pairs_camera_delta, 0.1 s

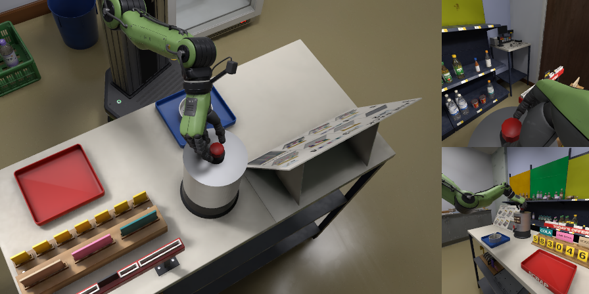R -13 4 1076, 41 65 64, -49 75 -45, 26, tips 15 18 124, 15 75 126, 6 44 74, -10 40 66. Base. Camera 2058, 9 -47 -88

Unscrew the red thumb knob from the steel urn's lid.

position x=+0 y=+0 z=+0 rotation rx=+0.1 ry=+0.1 rz=-0.1 grip=-2 thumb thumb_x=+0 thumb_y=+3 thumb_z=+0 index index_x=+0 index_y=-3 index_z=+0 middle middle_x=+0 middle_y=+0 middle_z=+0 ring ring_x=+0 ring_y=+0 ring_z=+0
